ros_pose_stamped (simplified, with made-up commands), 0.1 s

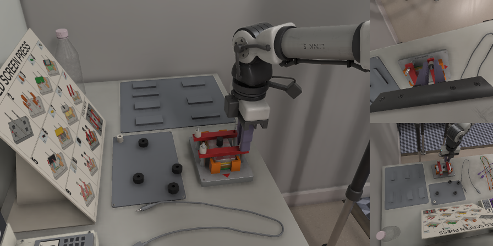R 549 119 817, 0 0 -100, -25 97 0, 14. Base. Camera 619 706 1268, 8 -82 -57, -100 -10 0
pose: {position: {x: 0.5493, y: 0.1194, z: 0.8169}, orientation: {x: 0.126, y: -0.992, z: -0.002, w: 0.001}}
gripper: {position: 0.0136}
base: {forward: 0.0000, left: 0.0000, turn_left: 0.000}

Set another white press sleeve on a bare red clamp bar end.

pose: {position: {x: 0.5494, y: 0.1194, z: 0.8159}, orientation: {x: 0.126, y: -0.992, z: -0.002, w: 0.000}}
gripper: {position: 0.0256}
base: {forward: -0.0001, left: 0.0000, turn_left: 0.000}
